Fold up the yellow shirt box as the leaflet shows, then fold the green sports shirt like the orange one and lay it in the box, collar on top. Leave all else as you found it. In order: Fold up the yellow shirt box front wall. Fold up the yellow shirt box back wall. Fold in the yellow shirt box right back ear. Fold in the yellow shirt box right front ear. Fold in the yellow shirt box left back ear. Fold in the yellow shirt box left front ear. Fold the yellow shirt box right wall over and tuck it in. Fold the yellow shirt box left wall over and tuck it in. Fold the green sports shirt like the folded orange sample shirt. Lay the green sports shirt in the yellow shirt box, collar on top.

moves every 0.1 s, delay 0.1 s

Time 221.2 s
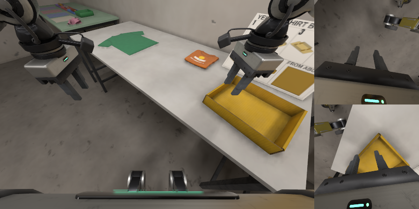C551 R563561316502600499500501600045e615501268 L438561311499600500499500400042e380521271 E500552

B475498579
B475498577
B476498575
B477499572
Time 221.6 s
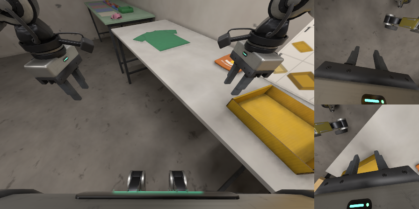C551 R563561316502600499500501600045e615501268 L438561311499600500499500400042e380521271 E500552

B478499568
B480499563
L501499500 B481499559
B483499554
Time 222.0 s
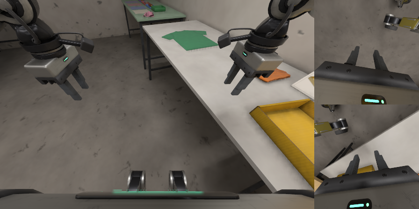C551 R563560316502600499500501600045e615501269 L438561311499600500499500400042e380521271 E500552

B484499549
B486499543
R501500500 B488500537
B490500531
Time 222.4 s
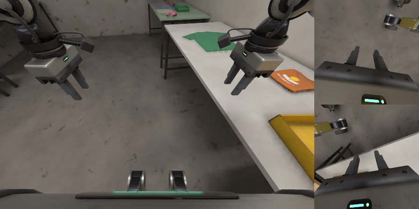C551 R563560316502600499500501600045e615501268 L438561311499600500499500400042e380521272 E500552

L501501501 B492500525
B494500519
B496500512
R501500499 B498500505
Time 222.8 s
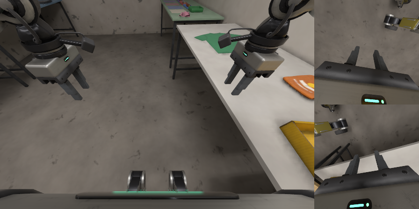C551 R563560316502600499500501600045e615501268 L438561311498600500499500400042e381521272 E500552

R501500499
hold
hold
hold
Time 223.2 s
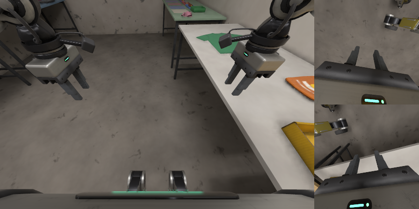C551 R563560316502600499500501600045e616501268 L438561311498600500499500400042e381521272 E500552

hold
B502500500
B506500500
B510500500
B515500500
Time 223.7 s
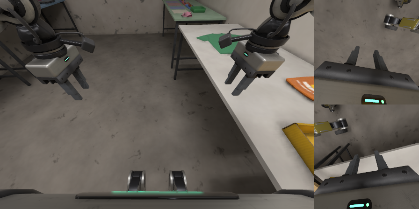C551 R563560316502600499500501600045e616501267 L438561311498600500499500400042e381521271 E500552

B520500501
B525500501
B529500501
B533500501
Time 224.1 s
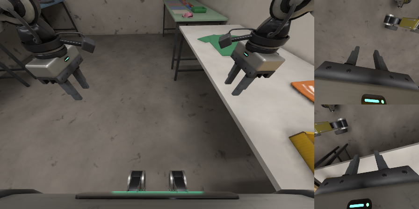C551 R563560316502600499500501600045e616501266 L438561311498600500499500400042e381521270 E500552

B537500501
B541500501
B545500501
B549500501
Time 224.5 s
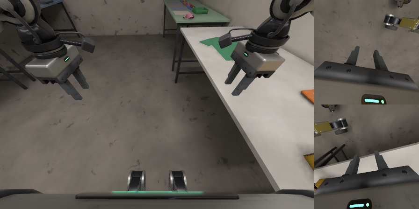C551 R563560316502600499500501600045e616501265 L438561311498600500499500400042e381521269 E500552

B553500501
B556500501
B558500501
B561500502
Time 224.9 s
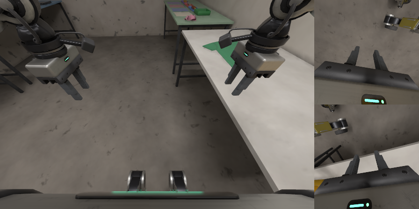C551 R563560316502600499500501600045e616501265 L438561311498600500499500400042e381521269 E500552

B564500502
B566500502
B568500501
B570500501
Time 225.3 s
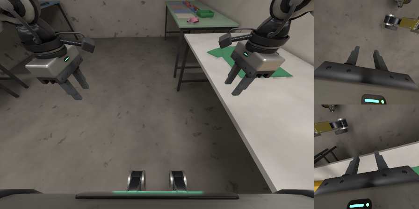C551 R563560316502600499500501600045e616501264 L438561311498600500499500400042e381521268 E500552

B571500502
B572501502
B574501502
B574500502
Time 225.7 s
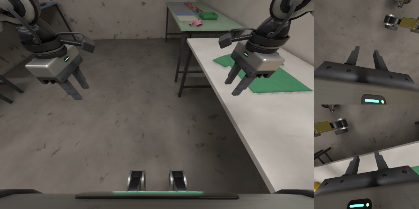C551 R563560316502600499500501600045e616501264 L438561311498600500499500400042e381521268 E500552

B574500502
B574500502
B574500502
B573500502
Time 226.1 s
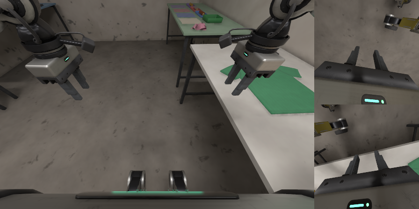C551 R563560316502600499500501600045e616501264 L438561311498600500499500400042e381521268 E500552

B572500501
B571500501
B570500502
B568500502
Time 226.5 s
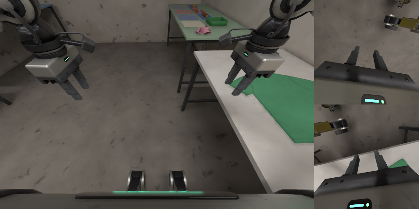C551 R563560316502600499500501600045e616501264 L438561311498600500499500400042e381521268 E500552

B565500502
B563500501
B560500501
B557500501
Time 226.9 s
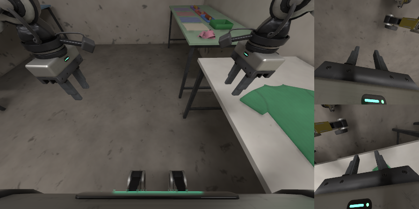C551 R563560316502600499500501600045e616501265 L438561311498600500499500400042e381521268 E500552

B554500502
B551500502
B548500501
B544500501
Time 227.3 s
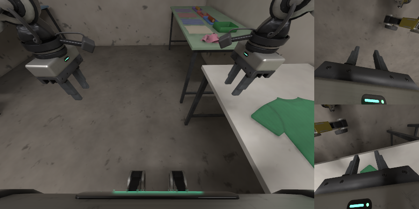C551 R563560316502600499500501600045e616501265 L438561311498600500499500400042e381521269 E500552

B540500501
B536500501
B532500501
B527500501
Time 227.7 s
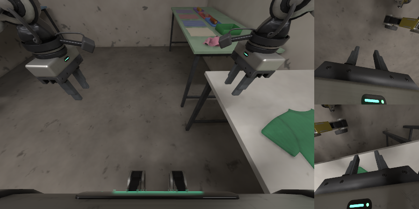C551 R563560316502600499500501600045e616501266 L438561311498600500499500400042e381521270 E500552

B523500500
B518500500
B514500500
B509500500
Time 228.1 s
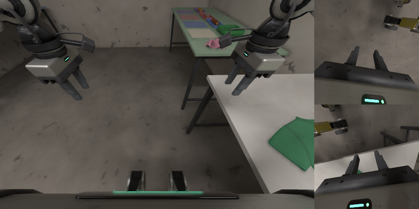C551 R563561316502600499500501600045e616501267 L438561311498600500499500400042e381521271 E500552

hold
B501500498
B501500493
B502500486
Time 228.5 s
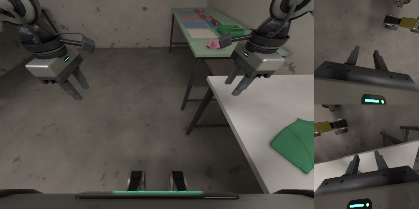C551 R563560316502600499500501600045e616501268 L438561311498600500499500400042e381521272 E500552

B503500479
B504500472
R501500500 B505500466
L501500501 B506500459
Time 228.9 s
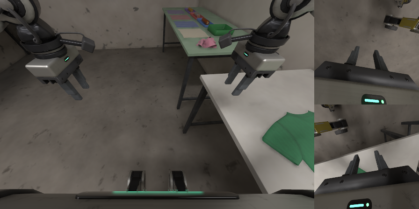C551 R563560316502600499500501600045e615501269 L438561311498600500499500400042e380521270 E500552

B506500453
B507500448
R500500499 B508500443
B509499438
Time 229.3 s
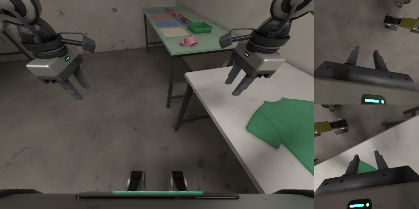C551 R563560316502600499500501600045e615501270 L439561311498600500499500400042e380521269 E500552

B509499434
R501500500 B509499430
B509500427
B510500424
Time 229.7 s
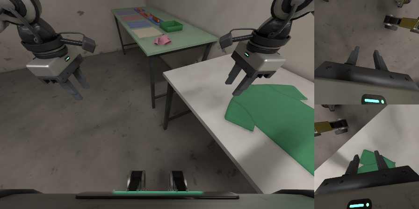C551 R563560315502600499500501600045e615501270 L439561311498600500499500400042e379521268 E500552

B511499421
L501500500 B511499419
B511499417
B511499417
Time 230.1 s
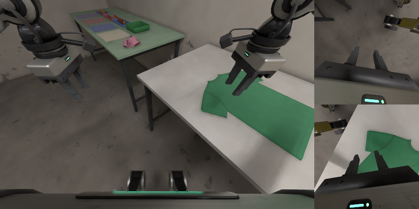C551 R563560315502600499500501600045e614501271 L439561311498600500499500400042e379521268 E500552

B511499417
B511499417
B511499417
B511499419
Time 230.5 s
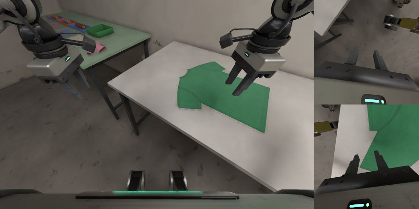C551 R563560315502600499500501600045e614501271 L439561311498600500499500400042e379521268 E500552

B511500422
B510500424
B510499427
B509499431
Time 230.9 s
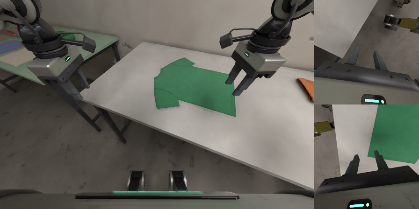C551 R563560315502600499500501600045e615501270 L439561311498600500499500400042e380521268 E500552

B509499435
L499500500 B508500439
B507500444
B507500449
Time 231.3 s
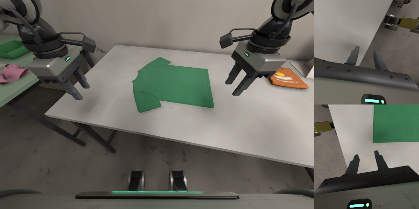C551 R563560315502600499500501600045e615501270 L439561311498600500499500400042e380521269 E500552

B506500455
B505500461
R499500500 B504500467
L499500499 B504500474
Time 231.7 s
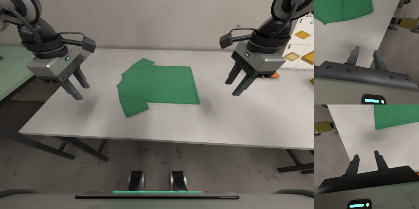C551 R563560315502600499500501600045e615501269 L439561311498600500499500400042e380521270 E500552

B503500481
B502500487
R499500500 B501500493
hold
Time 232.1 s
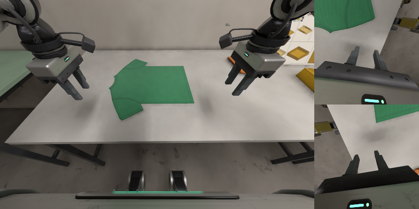C551 R563561315502600499500501600045e616501268 L438561311498600500499500400042e380521272 E500552

hold
hold
hold
R496506504500496500497 L505506501500501500500
R490512508500491500500 L510512502500502500500
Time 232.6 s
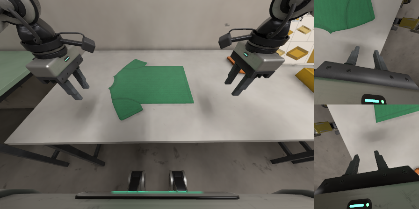C551 R563561315502600499500501600045e616501268 L438561311498600500499500400042e381521272 E500552

R486517512500487500500 L514518503500503500500
R484519515500485501500 L517521504500503500500
R483521516500484501500 L519522504500504499500
R483522515500484501497 L519522504500504499500
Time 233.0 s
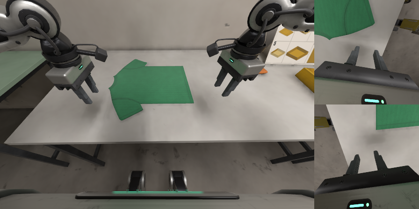C551 R557567320502600499482501598042e611502275 L444568312498600500495500400042e383523276 E500552

R483521515501484501500 L518522504500504499500
R483521515501484501500 L518522504500503499500
R482521516500484501500 L519522503500503500500
R482521516500484501500e481507519 L519522504500504500497
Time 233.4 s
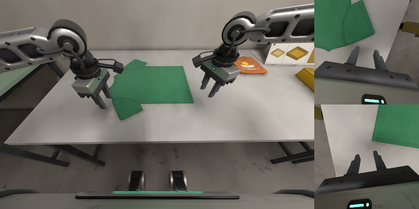C551 R550577327501600500458501591039e605505284 L452578314500600500489499401042e388527283 E500552

R483521515501484500500 L518522504501504499500
R483522514501484500497 L517523503501503499500
R486523512500487501500 L513523502500502499500
R490524510500490501500 L508522501500501500500e506507505
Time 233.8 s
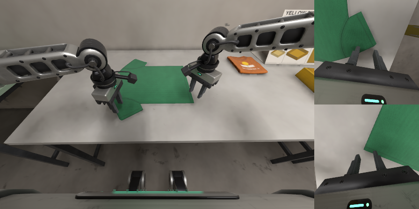C551 R542586334501600500437500578036e596509292 L460588316500600500484500401039e394531288 E500552

R493523506501494500500 L504519500e504505503
R497519503500497500500 L502515500
R499511501 L501508500
hold
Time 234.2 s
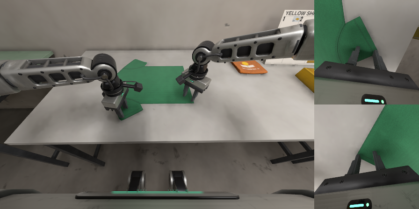C551 R539596337500600500429500571036e592515296 L463596316500600500483500401039e396534290 E500552

R500500500501500500500 L500500500
hold
hold
hold
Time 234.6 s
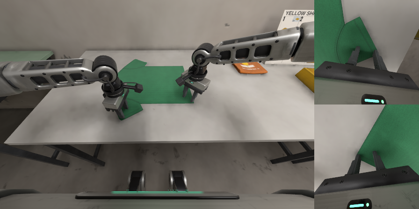C551 R539597337500600500429500571036e592515296 L463597316500600500483500401039e396535290 E500552

R500501500 L500501500
R500503500 L500503500
R500504500 L500504500
R500504500 L500503500
R500503500 L500503500
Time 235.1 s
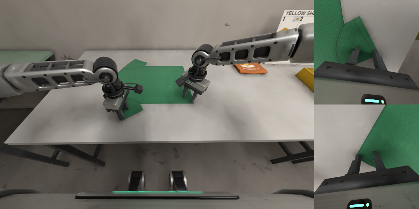C551 R539598337500600500429500571036e592516297 L463598316500600500483500401039e396535290 E500552

R500503500 L500503500
L500504500
R500503500499500500494 L500504500500500500494
R499503501 L500503501
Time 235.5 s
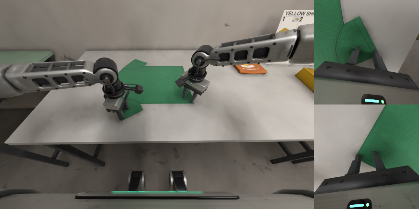C551 R539599337500600500429500571033e592516297 L463599316500600500483500401038e396536290 E500552

R498503501500500500495 L500503503500500500494
R498503502 L500503504
R498503502500500500494 L500503504500500500494
R497504502 L501503504
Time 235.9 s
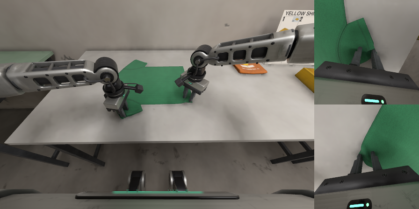C551 R538599338500600500429500571020e591516297 L463599317500600500483500401022e396536290 E500552

R497504502499500500495 L501503504500500500494
R498504502 L500502504
R498504502500500500495 L500503504500500500494
R498503503 L501503504
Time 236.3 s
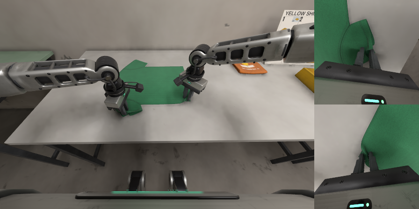C551 R537599339500600500429500571010e590516298 L463599318500600500483500401010e397536291 E500552

R498504502500499500497 L501503504500500500497
R497504502 L500503504
R498504502 L500503504500500500495
hold
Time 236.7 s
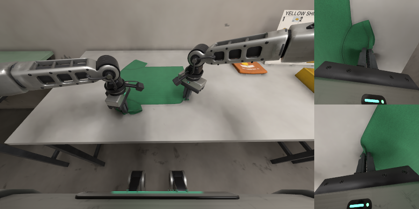C551 R536599340501600500429500570004e589517299 L464599320500600500483500401003e398536291 E500552

L500504502
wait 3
L500503501
hold
R499503500
hold
hold
R500504500
hold
hold
L500504501
hold
hold
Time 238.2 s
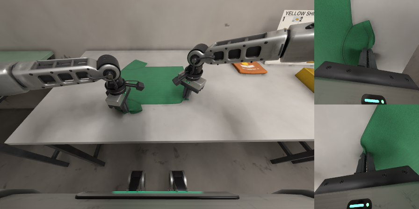C551 R536599340501600500429500570004e589517299 L464599320500600500483500402003e398536292 E500552

hold
L499503500
hold
hold
hold
L500504501
hold
hold
L499503500
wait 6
L500504501
hold
hold
L499503500
hold
hold
hold
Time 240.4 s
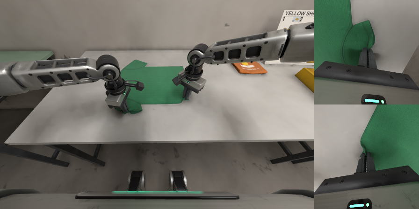C551 R536599340500600500429500570004e589517299 L464599320500600500483500402003e398536291 E500552

hold
L500504501
hold
hold
hold
L499503500
hold
hold
hold
hold
L500504500
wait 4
L499503500
hold
hold
R500500499 L500500499
R500497498 L500498498
R500495497500500501495 L500495497
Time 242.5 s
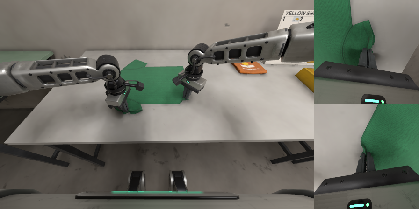C551 R536598339501600500429500570004e589516298 L464598320500600500483500402003e398536291 E500552

R500493497 L500493497
R500495498500500500500
hold
hold
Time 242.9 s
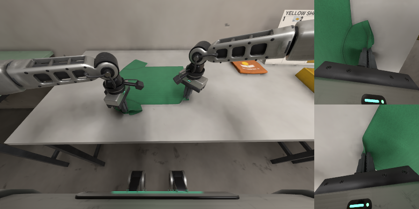C551 R536596338500600500429500570003e590515298 L464596319500600500483500401002e397535291 E500552

L500500500
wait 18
L500500499
R500500495 L500500494
R500500488 L500500489
R500500483 L500500483
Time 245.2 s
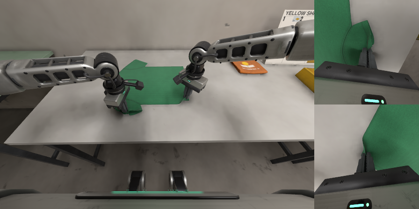C551 R536596337500600500429500570003e591515297 L464596318500600500483500401002e397535291 E500552

R500501480 L500501480
R500501478 L500501478
R500500478 L500500478
R500500478 L500500478
